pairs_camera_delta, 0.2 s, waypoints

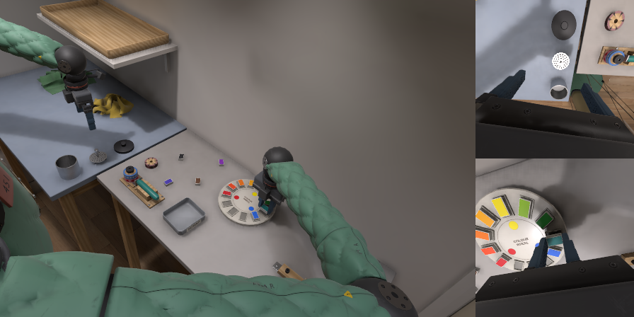R 94 162 1040, -11 74 67, 74 51 -44, 29. L -530 -143 1077, -11 74 67, 61 58 -54, 110. Camera 853, 10 -74 -67

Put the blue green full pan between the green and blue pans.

R: position x=-1 y=+5 z=+4 grip=-29 | L: position x=+0 y=+0 z=+0
